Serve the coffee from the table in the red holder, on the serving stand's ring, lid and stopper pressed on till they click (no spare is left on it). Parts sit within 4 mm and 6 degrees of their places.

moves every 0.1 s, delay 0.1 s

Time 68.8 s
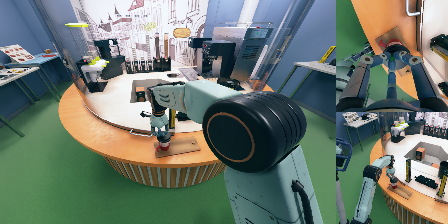C537 R487620352500600501573500568007t500489646i510506647m491506646e529531280

R500505500t500499500i501500500m499501500
R500504500t500497500i503501500m497502500
Rt500495499i504502499m496502499
Rt500490499i508505499m491505500
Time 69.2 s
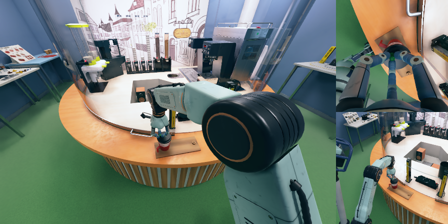C537 R487622352500600501573500568013t500485647i513507647m488507646e529532281

Rt500492500m493504501
Rt500495500i505503500
R500499500
R500492500
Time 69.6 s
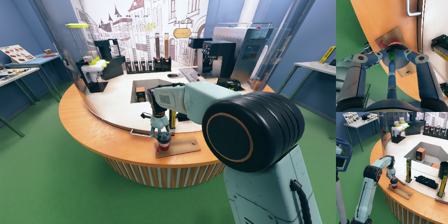C537 R487622352500600501573500568028t500478646i519511647m481511647e529532281

R500485500
R500479500
R500477499
R500484499
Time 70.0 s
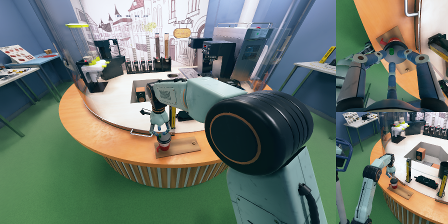C537 R487613352500600501573500568028t500478646i519511647m481511647e530530279

R500494500
hold
hold
R499501497500502504500t500494500i505503500m494503500
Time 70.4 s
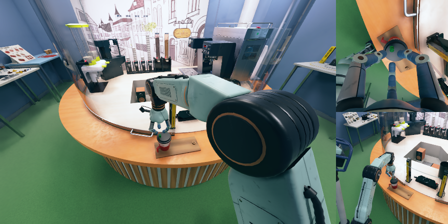C537 R487612352500600501573500568028t500478646i519511647m481511647e530530279

R498502494501504509500t500482500i516509500m484509500
R498503489504507516500t500471500i525515500m474514500
R496505485506511521500t500464500i532518500m468518500
R495507484509514523500t500469500i529517500m471517500
